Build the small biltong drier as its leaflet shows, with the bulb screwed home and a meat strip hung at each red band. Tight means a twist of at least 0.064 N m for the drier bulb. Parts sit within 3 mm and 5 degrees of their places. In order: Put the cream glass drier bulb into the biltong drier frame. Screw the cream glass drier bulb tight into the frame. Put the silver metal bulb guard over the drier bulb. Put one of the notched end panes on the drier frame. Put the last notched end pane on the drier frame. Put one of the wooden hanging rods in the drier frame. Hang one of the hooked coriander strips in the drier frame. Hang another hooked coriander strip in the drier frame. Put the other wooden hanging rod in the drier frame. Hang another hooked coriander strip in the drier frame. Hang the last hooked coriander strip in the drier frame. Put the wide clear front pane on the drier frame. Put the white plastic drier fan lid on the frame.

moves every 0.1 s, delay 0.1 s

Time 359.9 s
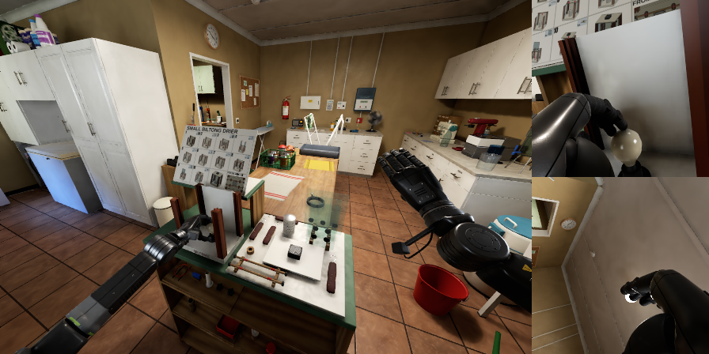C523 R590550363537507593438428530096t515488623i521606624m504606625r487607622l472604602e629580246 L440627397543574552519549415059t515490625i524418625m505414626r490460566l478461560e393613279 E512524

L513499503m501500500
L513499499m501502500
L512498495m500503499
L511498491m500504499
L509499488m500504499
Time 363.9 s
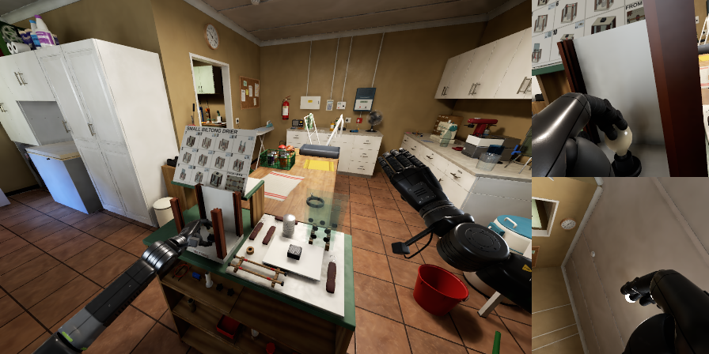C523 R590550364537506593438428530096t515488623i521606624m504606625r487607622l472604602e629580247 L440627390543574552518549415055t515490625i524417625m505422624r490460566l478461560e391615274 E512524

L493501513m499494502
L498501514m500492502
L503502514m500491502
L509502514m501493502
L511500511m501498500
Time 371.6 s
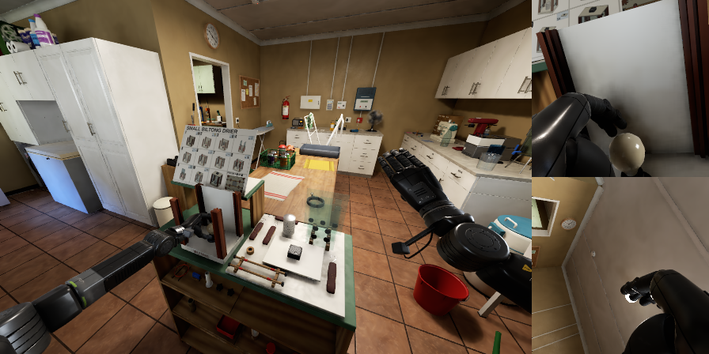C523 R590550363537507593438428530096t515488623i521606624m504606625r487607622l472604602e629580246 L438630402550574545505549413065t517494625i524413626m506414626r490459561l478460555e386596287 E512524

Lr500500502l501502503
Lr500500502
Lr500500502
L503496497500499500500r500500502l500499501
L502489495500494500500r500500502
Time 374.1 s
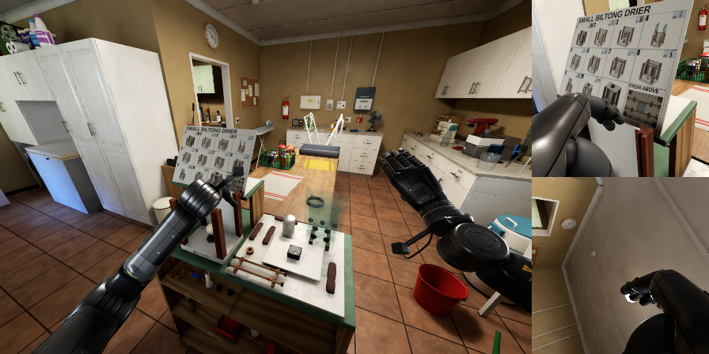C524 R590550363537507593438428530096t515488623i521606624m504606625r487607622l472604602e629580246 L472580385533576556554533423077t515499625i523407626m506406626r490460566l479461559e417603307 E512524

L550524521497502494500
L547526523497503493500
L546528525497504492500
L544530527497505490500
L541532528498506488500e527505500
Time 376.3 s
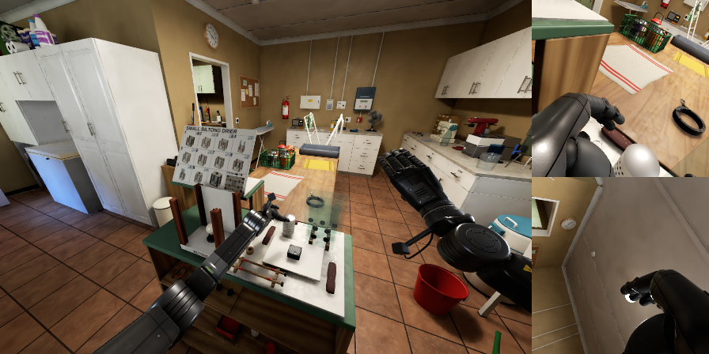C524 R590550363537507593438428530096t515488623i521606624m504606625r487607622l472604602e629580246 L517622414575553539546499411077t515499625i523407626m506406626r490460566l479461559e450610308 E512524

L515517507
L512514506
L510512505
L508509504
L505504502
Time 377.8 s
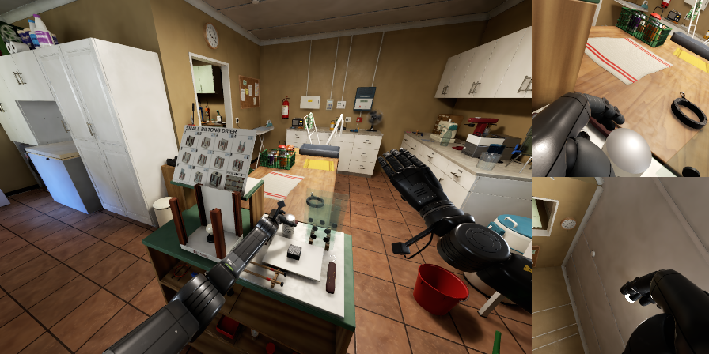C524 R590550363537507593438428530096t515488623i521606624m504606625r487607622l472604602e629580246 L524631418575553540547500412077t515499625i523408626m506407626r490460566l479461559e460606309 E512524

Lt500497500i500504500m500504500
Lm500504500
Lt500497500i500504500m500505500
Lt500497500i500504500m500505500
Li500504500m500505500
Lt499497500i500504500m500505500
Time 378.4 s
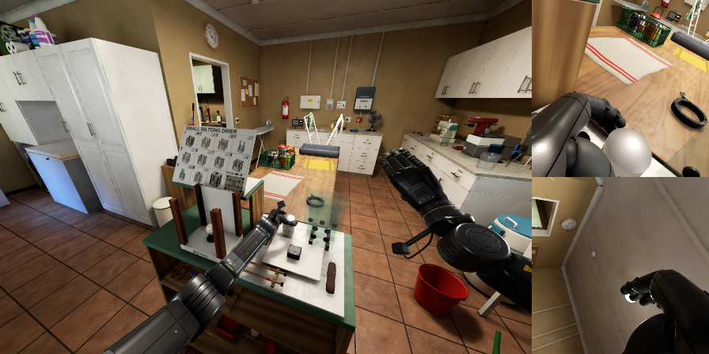C524 R590550363537507593438428530096t515488623i521606624m504606625r487607622l472604602e629580246 L524631418575553540547500412067t516495625i523414626m506414626r490460566l479461559e459606309 E512524

Lt499497500i500504500m500505500
Lt500497500i500504500m500505500
Lt500497500i500505500m500506500
Lt500497500i500505500m500506500
Lt500497500i500505500m500506500
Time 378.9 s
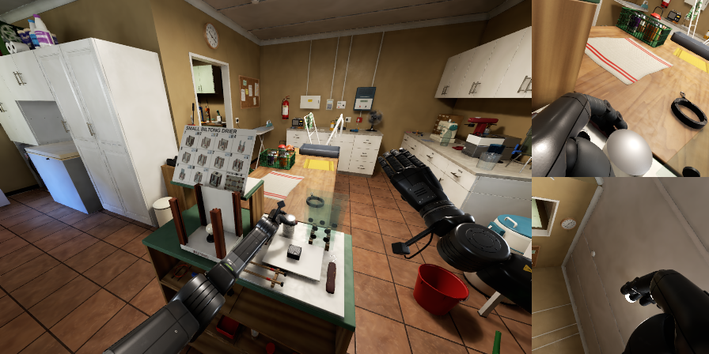C524 R590550363537507593438428530096t515488623i521606624m504606625r487607622l472604602e629580246 L524631418575553540547500412055t515491625i523421626m506422626r490460566l479461559e460606309 E512524

Lt500501500i500505500m500501500
Li500505500m500500499
Lt500495500i500502500m500504499
Lt501486499i500503499m500507498r500499498l500500498
Lt501480498i500506499m500509498r500500497l501500497
Li499507499
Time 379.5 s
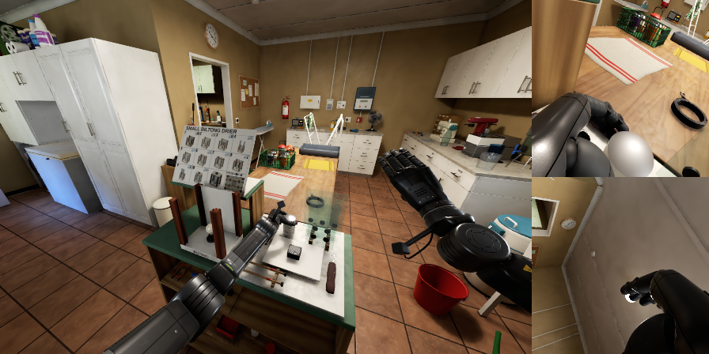C524 R590550363537507593438428530096t515488623i521606624m504606625r487607622l472604602e629580246 L524631418575553540547500412052t515491625i523424626m506425625r490460565l478461559e460606309 E512524

Lt501481498i499510499m500511498r500500497l501499498
Lm500511497r500500497l501500498
Ll500500498
L498499499r500500497l500500498
hold
Li499509498r500499497l500499498
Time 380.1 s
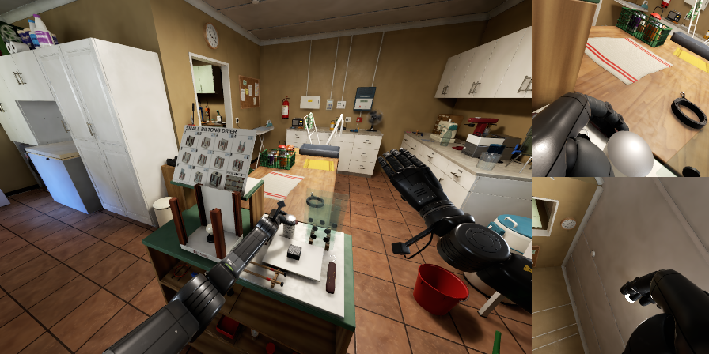C524 R590550363537507593438428530096t515488623i521606624m504606625r487607622l472604602e629580246 L524631418575553540547500412050t515490625i524424626m506425625r490460559l479460554e459606309 E512524

hold
hold
Lr499499499l500499499
hold
hold
Lr500499499l500499499
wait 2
L499497499
L499489499
L499478498
L497464497500499500500
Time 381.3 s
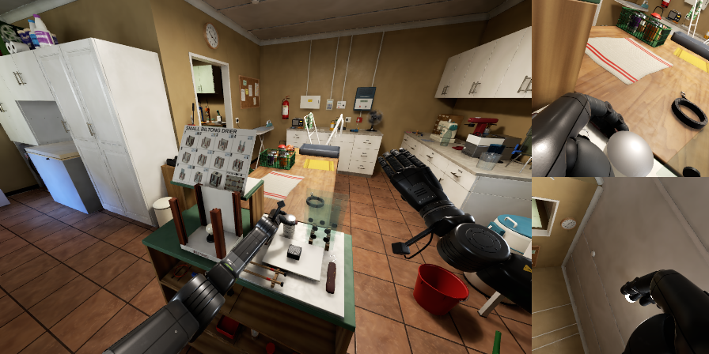C524 R590550363537507593438428530096t515488623i521606624m504606625r487607622l472604602e629580246 L524630418575553540547500412050t515490625i523425625m506425625r490458556l478458551e459606309 E512524

L493454494501498500500e488497504
L488447491501496500500e484497504
L483445487502494501500
L478445485502493502500
L475447484502492502500
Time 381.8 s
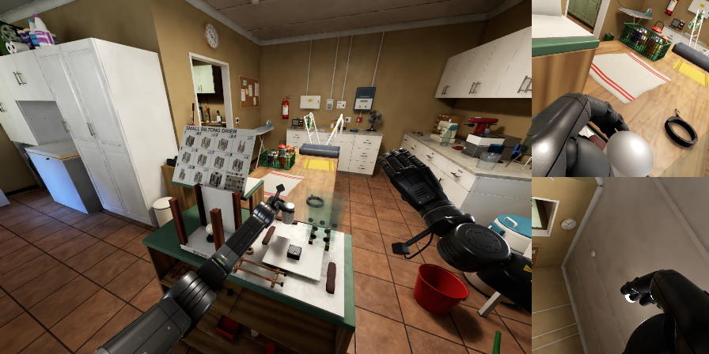C524 R590550363537507593438428530096t515488623i521606624m504606625r487607622l472604602e629580245 L521610416572553545552501414050t515490625i523425625m506425625r490458556l478458551e453606311 E512524

L471448484501492503500e480490507
L469449483501492503500e476484510
L465451483501491504500e480486509
L464455483501491505500
L461457484501491506500
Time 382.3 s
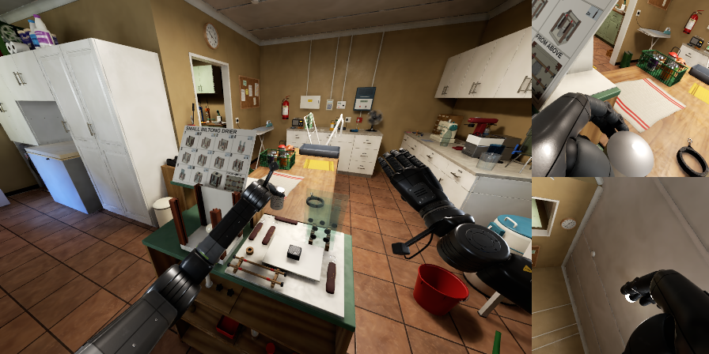C524 R590550363537507593438428530096t515488623i521606624m504606625r487607622l472604602e629580245 L505584408562555556564507423050t515490625i523425625m506425625r490458556l478458551e444601314 E512524

L458459484500491506500
L453463485500490506500
L451468485500491505500
L447474486500491505500
L444480488499492504500e470492499
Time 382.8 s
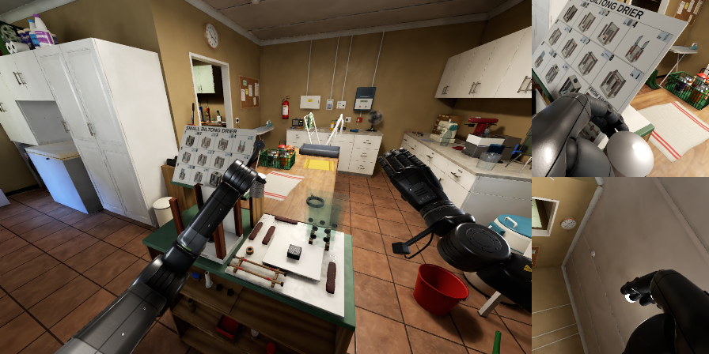C524 R590550363537507593438428530096t515488623i521606624m504606625r487607622l472604602e629580246 L485567401547560565573514434050t515490625i523425625m506425625r490458556l478458551e434596316 E512524

L442489490499493503500e466498494
L441498492499494501500e463504489
L443511494499496499500e463511483
L446521497499497496500e462517478
L451531501500499494500
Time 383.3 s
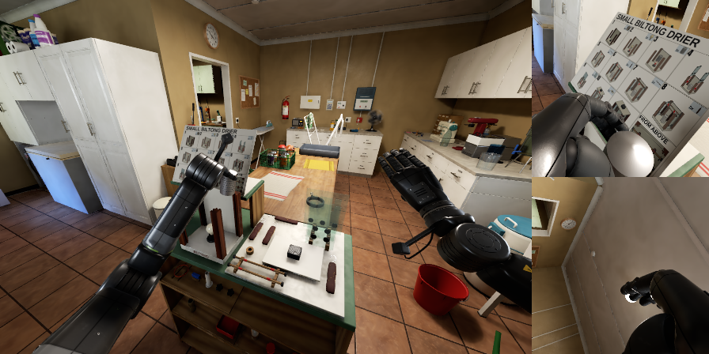C524 R590551363537507593438428530096t515488623i521606624m504606625r487607622l472604602e629580246 L458567397540562568579515441050t515490625i523425625m506425625r490458556l478458551e418599310 E512524

L457539503500501493500
L464546504500502492500
L471550505501503491500
L479553505501503491500
L485551504501502493500e489521472
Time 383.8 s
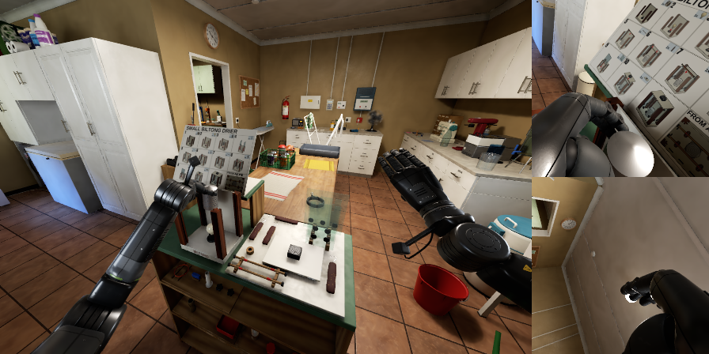C523 R590550363537507593438428530096t515488623i521606624m504606625r487607622l472604602e629580246 L441587400549556567579504439050t515490625i523425625m506425625r490458556l478458551e407611295 E512524

L491542502501501496500
L496530500500501498500
L499515499
hold
L500499499
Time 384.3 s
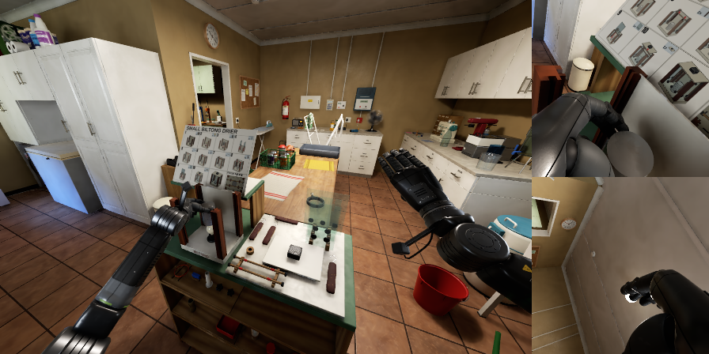C523 R590550363537507593438428530096t515488623i521606624m504606625r487607622l472604602e629580246 L438603401553553566578500437050t515490625i523425625m506425625r490458556l478458551e405616289 E512524

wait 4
L501498499
Lt500481498i500508499r500499499
hold
hold
L500508500500500501500
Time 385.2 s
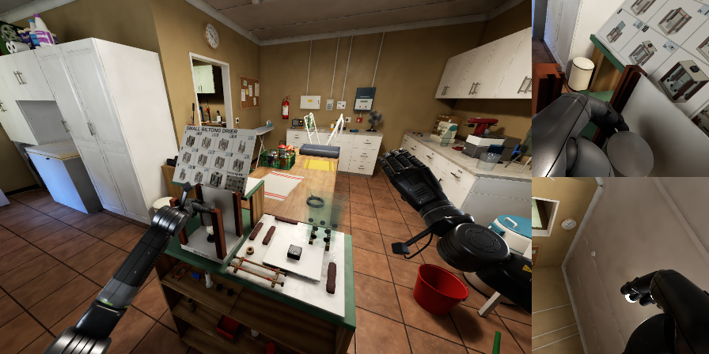C523 R590550363537507593438428530096t515488623i521606624m504606625r487607622l472604602e629580246 L438603401553553566578500437050t515490625i524425625m506425625r490457556l478458551e405616289 E512524

L500519501499500501500
L500530501
L499534500499500501500
L499536499
L500534499e503510489
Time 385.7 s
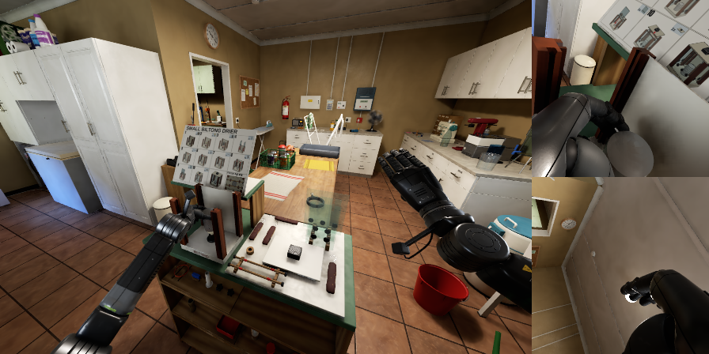C523 R590550363537507593438428530096t515488623i521606624m504606625r487607622l472604602e629580246 L438613402553554565578500437050t515490625i524425625m506425625r490457555l478458551e406619286 E512524

L500526499e502507492
L500518499
L500511499
L500508499
hold
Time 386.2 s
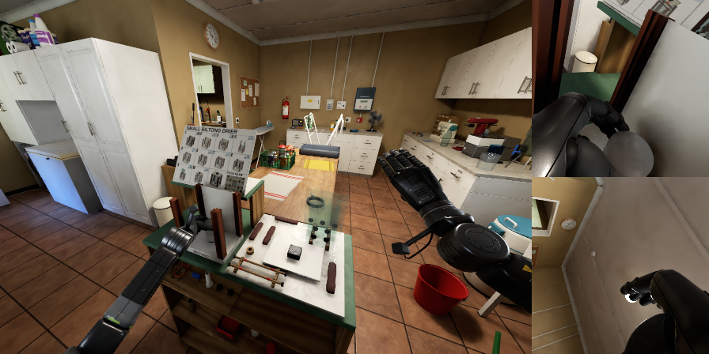C523 R590550363537507593438428530096t515488623i521606624m504606625r487607622l472604602e629580246 L438625402552555565578500437050t515490625i524425625m506425625r490457555l478458551e408623283 E512524

L500501499
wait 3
Lt501486499i499506499m500508498
Lt500495500i500502500m500503500
Lt500501500i500499500m500499500
Li500499500m500499500
Lt500502500i500498500m500498500
Lt499502500i500498500m500498500
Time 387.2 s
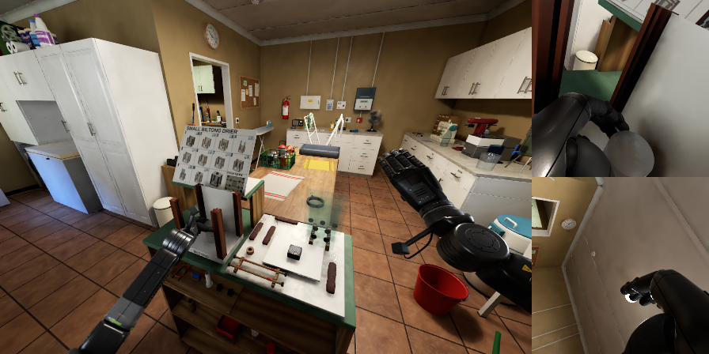C523 R590550363537507593438428530096t515488623i521606624m504606625r487607622l472604602e629580246 L438626402552555565578500437056t515493625i524422626m507422626r490457555l478458551e408623283 E512524

Lt499505500i500493500m500493500r500501501l500501501
Lt500506500i500490500m500489500r500501502l501502505
Lt500503500i499491500r500501505l500501503
Lt500499500r500501504l501502505
Lr500501506l500500503
Lt500498500r500501505
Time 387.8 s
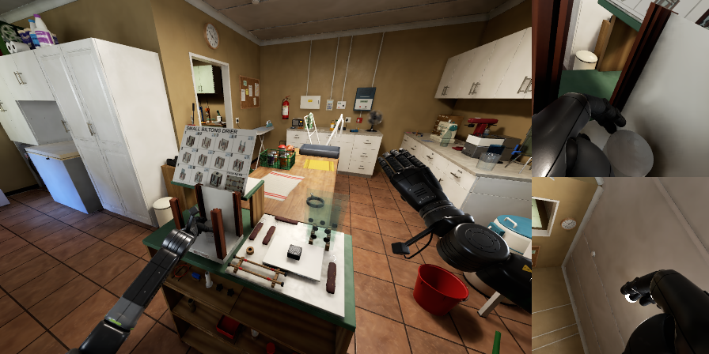C523 R590550363537507593438428530096t515488623i521606624m504606625r487607622l472604602e629580246 L438626402552555565578500437069t515496625i524412626m507412626r490459561l478460556e408623283 E512524

Lr500501505l500500502
Lr500500502
L499497498r500500501
L497489494l501500501
L495479489r500500501
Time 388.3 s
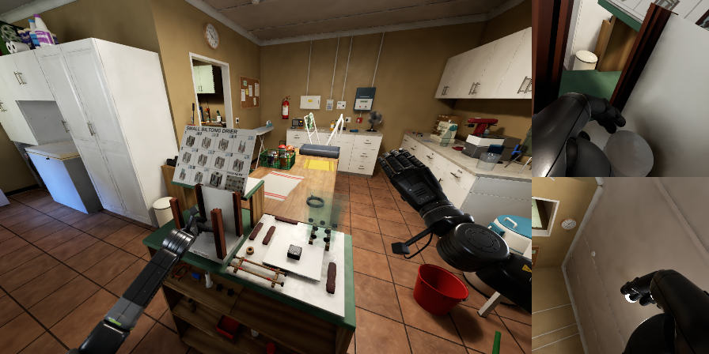C523 R590550363537507593438428530096t515488623i521606624m504606625r487607622l472604602e629580246 L437625401552555565578500437069t515495625i524411626m507412626r490460565l478460558e407623282 E512524

L494470485l500501501
L494467483l500501501
L496471483499504500500e480488496
L499481483498509500500e475485494
L501488479497518501500
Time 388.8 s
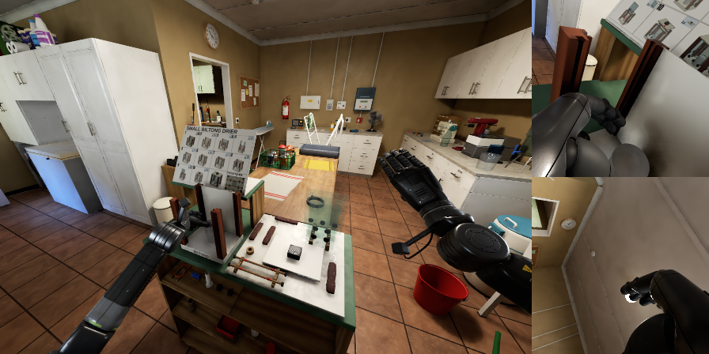C523 R590550363537507593438428530096t515488623i521606624m504606625r487607622l472604602e629580246 L436613394555556562575500434069t515495625i524411626m507412626r490460566l479461560e400619281 E512524

L502490473497525502500
L502486468500530504500
L503481464503532505500
L503476462506532506500
L504471460509532506500
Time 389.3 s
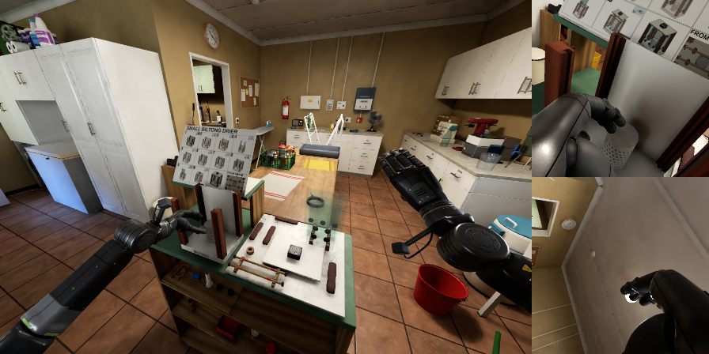C523 R590550363537507593438428530096t515488623i521606624m504606625r487607622l472604602e629580246 L438608380572560536543503410069t515495625i523411626m507411626r490460566l479461560e384607273 E512524

L505468460513530506500e473465477
L507465461516529505500e485483479
L510465461519528505500e496504483
L513465462520527503500
L520470464522525501500
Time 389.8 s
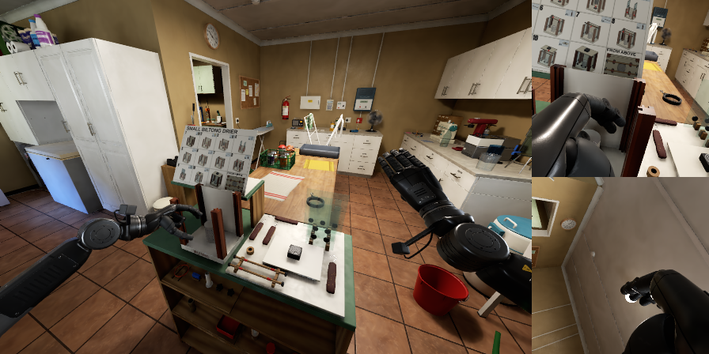C523 R590550363537507593438428530096t515488623i521606624m504606625r487607622l472604602e629580246 L441593361578561515496528404069t515495625i523411626m507411626r490460566l479461560e373594263 E512524

L526473468524524499500
L535484475524521496500
L540493482522519494500
L539503490516514493500
L531506496511509494500
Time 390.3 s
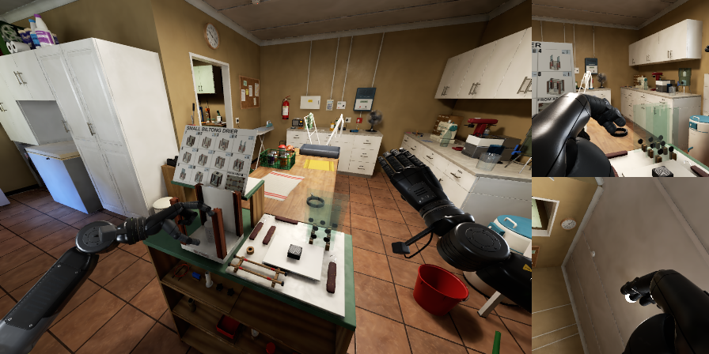C523 R590550363537507593438428530096t515488623i521606624m504606625r487607622l472604602e629580246 L457584348584553507467562429069t515495625i523411626m507411626r490460566l479461560e385613266 E512524

L517506499
L507502499
hold
hold
hold
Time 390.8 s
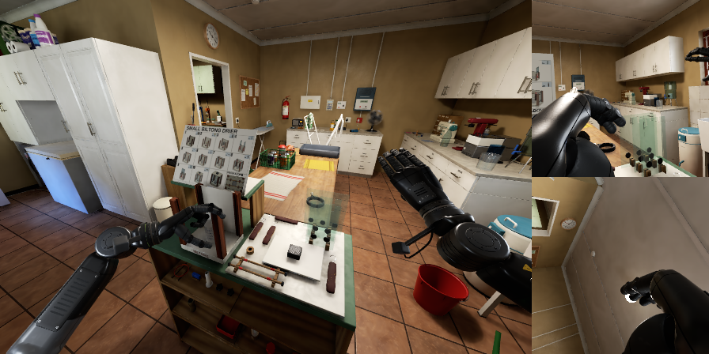C523 R590550363537507593438428530096t515488623i521606624m504606625r487607622l472604602e629580246 L462586348586550507467566433069t515495625i523411626m507411626r490460566l479461560e389616267 E512524

hold
hold
L499500500
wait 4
B503507506
B508518516
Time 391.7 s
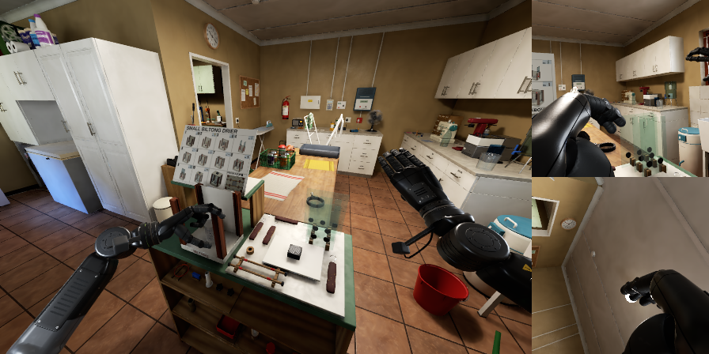C523 R590550363537507593438428530096t515488623i521606624m504606625r487607622l472604602e629580246 L462586348586550507467566433069t515495625i523411626m507411626r490460566l479461560e389616267 E512524

B513531528
B517542538
B521552546
B523558550
B523560552
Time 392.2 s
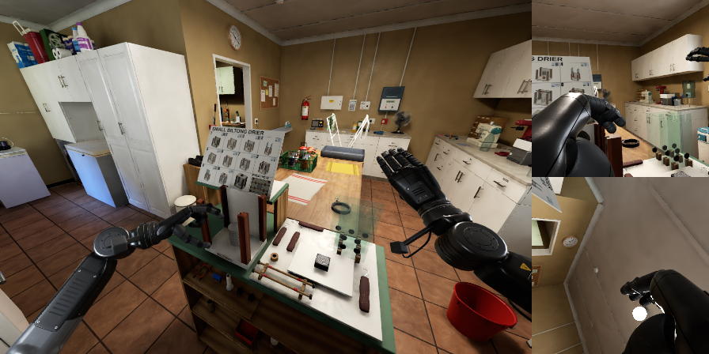C523 R589550364536507593437428530096t515488623i521606624m504606625r487607622l472604602e625580251 L461586349586550507467566433069t515495625i523411626m507411626r490460566l479461560e385617266 E512524

B522558552
B521554548
B518547542
B514536532
B510524522
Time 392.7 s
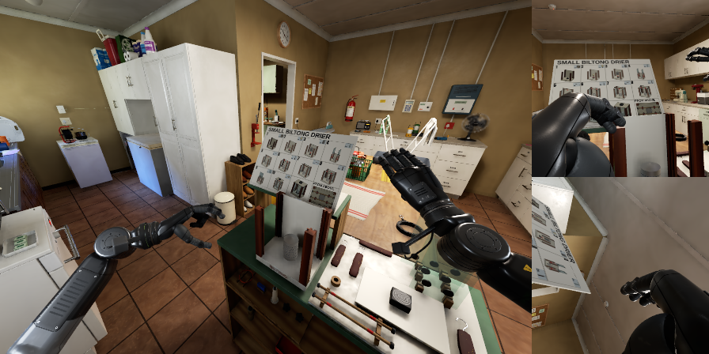C524 R590550363537507593437428530096t515488623i521606624m504606625r487607622l472604602e630580245 L462586348586550507467566433069t515495625i523411626m507411626r490460566l479461560e390616265 E512524

B505511510
hold
hold
hold
hold
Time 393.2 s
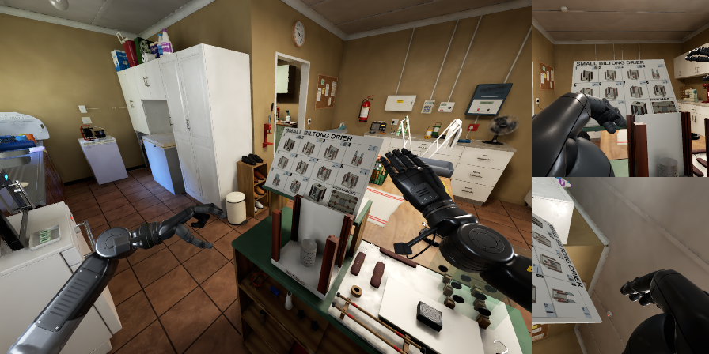C523 R591550363537507593438427530096t515488623i521606624m504606625r487607622l472604602e629580246 L462586348586550507466566433069t515495625i523411626m507411626r490460566l479461560e388616267 E512524

hold
hold
hold
hold
hold
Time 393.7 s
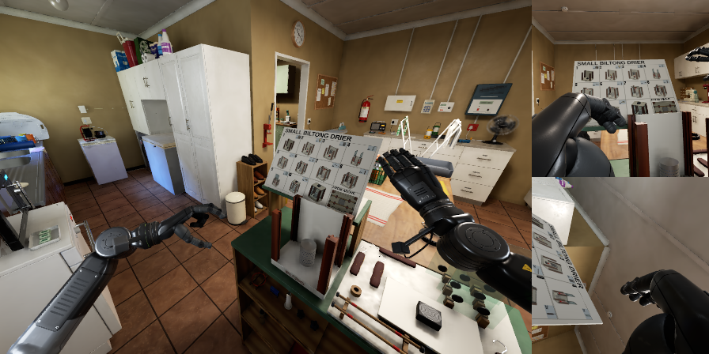C523 R590550363537507593438428530096t515488623i521606624m504606625r487607622l472604602e630580246 L462586348586550507467566433069t515495625i523411626m507411626r490460566l479461560e389616266 E512524

hold
hold
E493504
E470517
E438536
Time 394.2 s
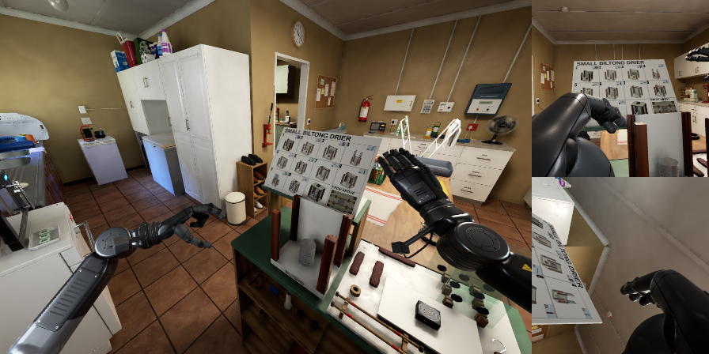C524 R589550365535507593437428529096t515488623i521606624m504606625r487607622l472604602e629580248 L460586348586550508468566432069t515495625i523411626m507411626r490460566l479461560e388616265 E512524

E409553
E395561
E403556
E430540
hold
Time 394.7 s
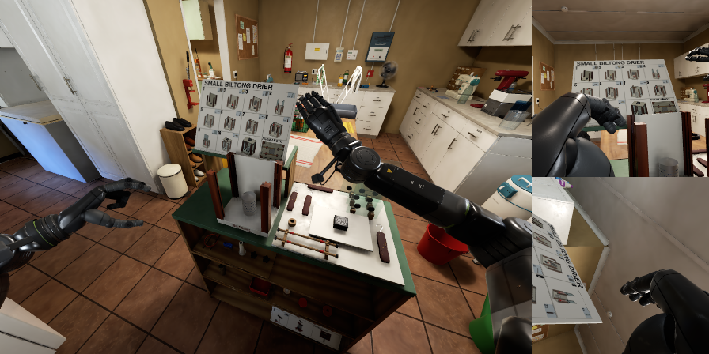C537 R526544390496507600431428502096t515488623i521606624m504606625r487607622l472604602e609574299 L415580324576550541497566425069t515495625i523411626m507411626r490460566l479461560e382611220 E488538

hold
hold
hold
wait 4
Ri501500500r500487501l500497502
Ri502500500m501500500r500460494l502476507
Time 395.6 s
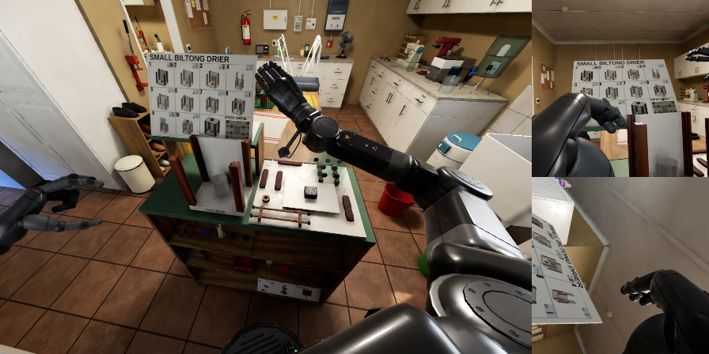C542 R504543393482507598431428492096t515488623i521606624m504606625r487606622l472604602e599573314 L403579313570550551507566425069t515495625i523411626m507411626r490460566l479461560e384609205 E480542

Rm502500500r502439468l506444494
Ri502500500m502500500r503449451l507439465
Rr502475452l504461454
Rr501495474l502490464
Rl500500488
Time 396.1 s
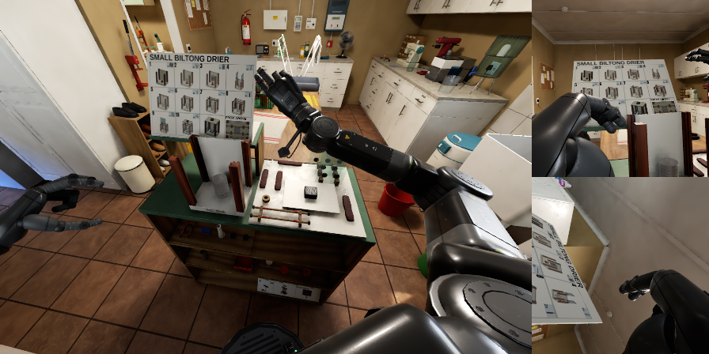C542 R504543393482507598431428492096t515488623i524605624m506606625r490540571l478537569e599573314 L403579313570550551507566425069t515495625i523411626m507411626r490460566l479461560e384609205 E480542

Rt500501500i500497501m500499500r500500498l501501495
R506501504497503500500t500506501i500490501m500493500r500500499
R514503510492506500500t500511501i500485501m500488500
R527507515485512499500t500515501i500488500m500488500
R538511518480516498500t500513500i500490500m500488500
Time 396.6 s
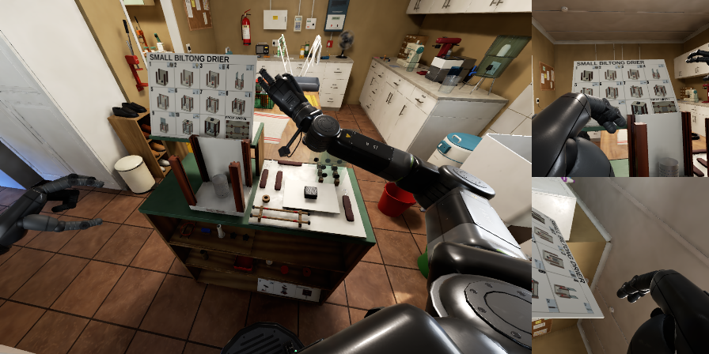C542 R507544396487513598431427501084t515496624i524593626m506597625r490540566l479539560e600569314 L403579313570550551507566425069t515495625i523411626m507411626r490460566l479461560e384609205 E480542

R545515516477520498500t500512500i500489500m500488500
R549517513475521498500t500513500i500489500m500488500
R549518509475522498500t500513500i500489500m500488500
R549519506475523497500t500511500i500488500m500488500e503483499
R548520503477524497500t500509500i500487500m500488500e500487501
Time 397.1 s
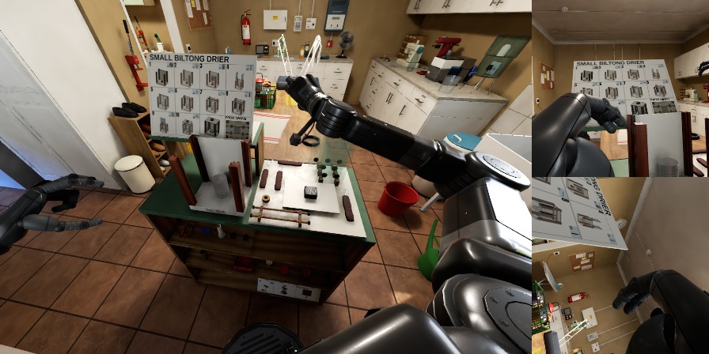C542 R528552402515545588436437544050t515514624i524578626m506581625r490540566l479539560e604561312 L403579313570550551507566425069t515495625i523411626m507411626r490460566l479461560e383609205 E480542

R547520500478524498500t500509500i500494500m500488500e497489503
R545521498478525498500t500508500i500495500m500495500e495493505
R544520496479526498500t500503500m500496500
R543521494480527497500i500498500m500499500
R541522492481527497500t500507498i499495498m500494498r500500499l500500498
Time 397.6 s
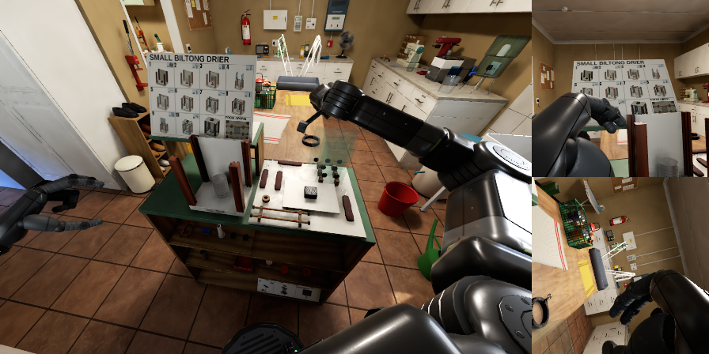C542 R553564400549572549464466587025t515526624i524566626m506567625r490540566l479539560e602556314 L403579313570550551507566425069t515495625i523411626m507411626r490460566l479461560e383609205 E480542

R537523491483527497500t500501500i500499500m500499500r500500499l500500499
R534524489485528497500t500507499i500497499m500497499l500500499
R526524490488524497500t500498501i500503501m500502501
R518521492492518498500i500502500r500500501l500500501
R509514495496510498500
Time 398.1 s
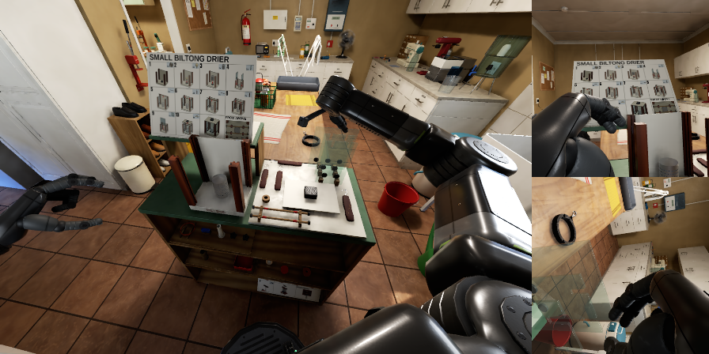C542 R570576394564577506503491600019t515530624i524564625m506564625r490540565l479539559e597557318 L403579313570550551507566425069t515495625i523411626m507411626r490460566l479461560e383609205 E480542

hold
R500501499
hold
hold
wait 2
R501500500
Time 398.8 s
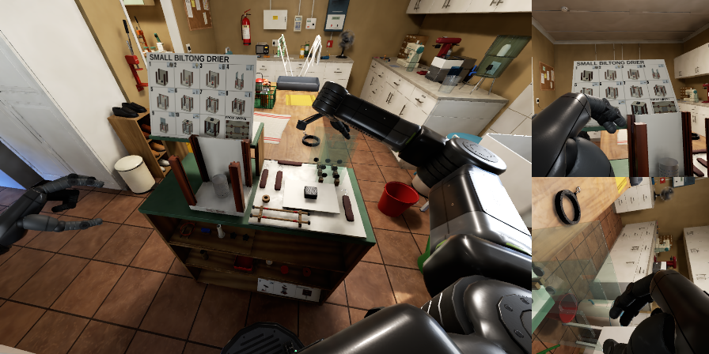C542 R571579393565576500509493599022t515528624i524565625m506565625r490540566l478539560e596558318 L403579313570550551507566425069t515495625i523411626m507411626r490460566l479461560e383609205 E480542

hold
R501500500
hold
hold
R499507497
R499516496500500501500
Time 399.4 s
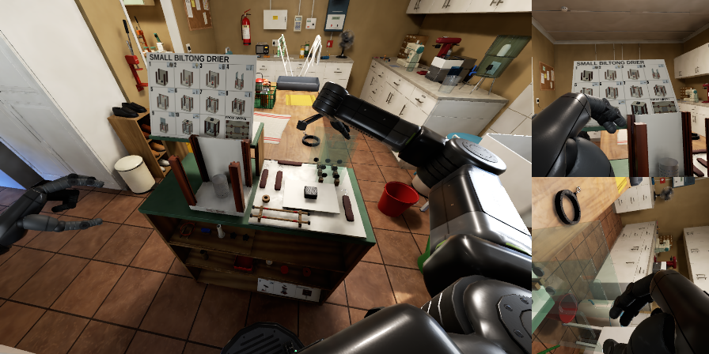C542 R571580393565576500508493599022t515528624i524565625m506565625r490540566l478539560e596558318 L403579313570550551507566425069t515495625i523411626m507411626r490460566l479461560e383609205 E480542

R500522496e504505497
R500521498
R500519499
R500516499
R501509499
